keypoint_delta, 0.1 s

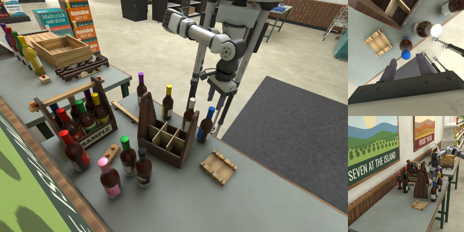R 209 406 521, -1 100 -1, -43 0 90, 52. Base. Camera 667, 6 69 72, 100 -9 0

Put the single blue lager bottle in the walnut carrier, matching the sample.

R500505499500500501501500501 B500500500
